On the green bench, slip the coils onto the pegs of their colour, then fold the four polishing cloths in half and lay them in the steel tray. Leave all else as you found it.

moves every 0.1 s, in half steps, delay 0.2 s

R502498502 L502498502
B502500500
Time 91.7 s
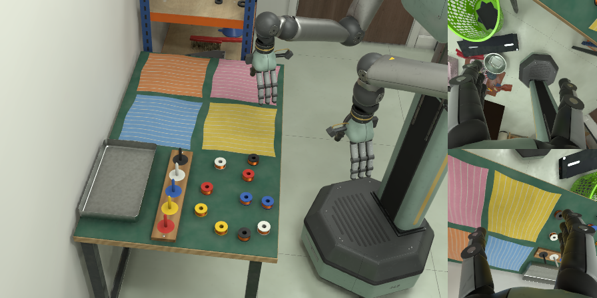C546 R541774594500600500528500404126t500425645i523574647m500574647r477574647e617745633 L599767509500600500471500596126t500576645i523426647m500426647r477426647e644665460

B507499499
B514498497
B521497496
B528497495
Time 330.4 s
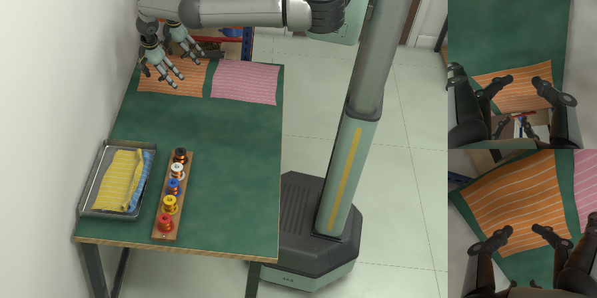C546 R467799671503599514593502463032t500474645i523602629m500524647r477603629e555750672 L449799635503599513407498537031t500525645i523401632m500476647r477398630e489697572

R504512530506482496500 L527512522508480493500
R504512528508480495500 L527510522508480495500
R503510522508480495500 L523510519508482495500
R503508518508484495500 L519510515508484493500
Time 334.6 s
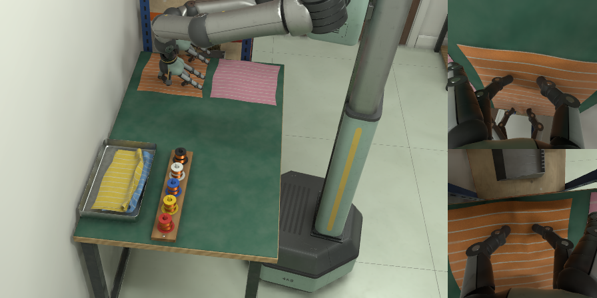C546 R473818688514596526598489486035t500472645i523602629m500524647r477603629e552747681 L467818649513595527401510514039t500533646i523401632m500476647r477398630e496712576

R520508501t500507499 L524508494t500488498
L518508495t500489498
hold
hold
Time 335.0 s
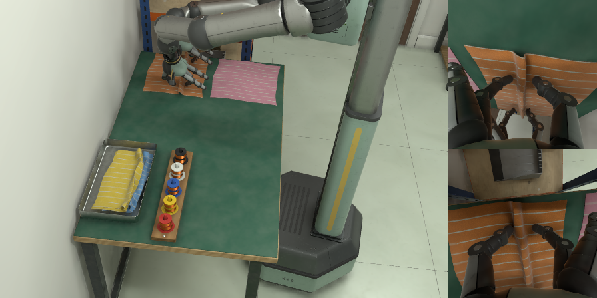C546 R475818688515596526598489486031t500476645i523602629m500524647r477603629e554748681 L470818649514595526402511514030t500524645i523401632m500476647r477398630e496713575

Lt500496499
Rt500503500 Lt500498499
R504506502 L504504498
R498506502 L496504498t500499500
R492506503t500501500 L490504499t500501501
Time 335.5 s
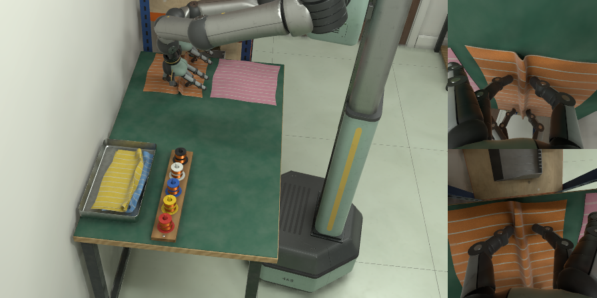C546 R475818688515596526598489486030t500476644i523602629m500524647r477603629e554748681 L470818649515595526402511514027t500521644i523401632m500476647r477398630e496713576

R490506503 L488502499t500503501
R488504501t500496501 L486502499t500507502
R484504501500500500500t500493502 L484502499t500508503
R484502501t500491503 L484502497t500510503
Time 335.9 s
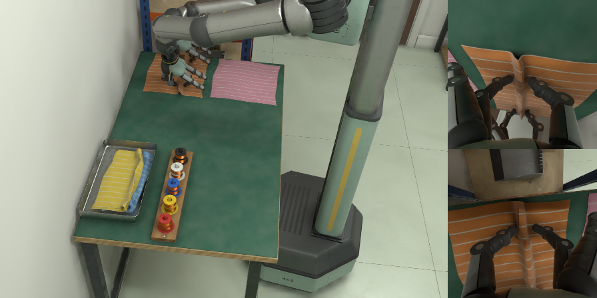C546 R473819688516595526598488486024t500482643i523602629m500524647r477603629e551746681 L468819649516595526402512515023t500518643i523401632m500476647r477398630e497713578

R484502503t500489504 L484502497t500512503
R486502503t500488504 L482504497500498502500t500513503
R484504501500500502500t500487504 L484504499t500514503
R484504501t500486503 L484504497t500514503
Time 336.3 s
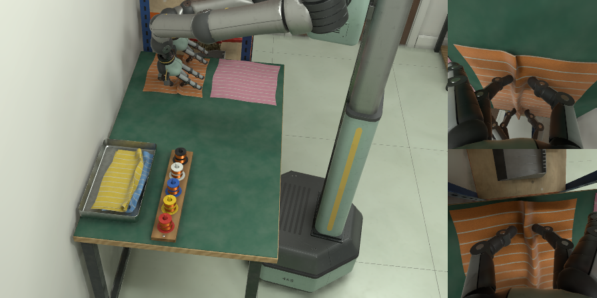C546 R469819689516595526598488486025t500481643i523602629m500524647r477603629e546741681 L464818649516595526402512515025t500519643i523401632m500476647r477398630e498712584

R484504501t500485503 L482504497t500515504
R488502501500498500500t500485503 L484502497t500515504
R492498501t500484503 L490498497t500516504
R494494500 L492494497t500516503
